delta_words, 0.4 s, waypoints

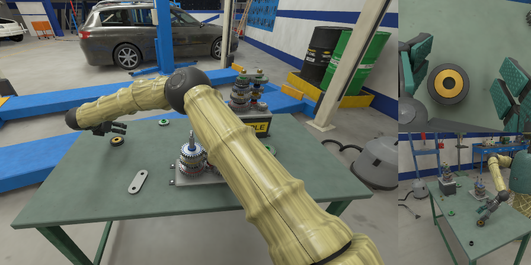R -419 498 737, 12 68 72, 99 0 -16, 82. Base. Head -11 35. Camera 584, 0 58 82, 100 0 0

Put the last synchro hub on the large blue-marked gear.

R left 11 down 10 away 5 cw 5 B500500500
